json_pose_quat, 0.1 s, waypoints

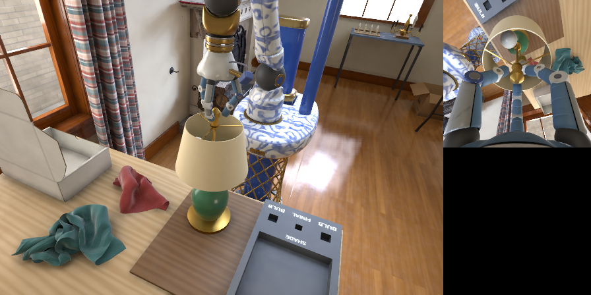R 500 -27 396, 0 0 -100, 55 -84 0, 32, tips 0 -24 146, 21 12 146, -21 12 147. Base. Camera 1039 202 704, -76 -29 -58, -40 91 7
{"arm": {"position": [0.500, -0.027, 0.396], "rotation": [0.000, -0.958, -0.286, 0.000], "gripper": 0.032, "thumb": [0.000, -0.024, 0.146], "index": [0.021, 0.012, 0.146], "middle": [-0.021, 0.012, 0.147]}, "base": [0.000, 0.000, 0.000]}

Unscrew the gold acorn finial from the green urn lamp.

{"arm": {"position": [0.499, -0.028, 0.396], "rotation": [-0.001, -0.999, 0.049, -0.002]}, "base": [0.001, 0.000, 0.000]}
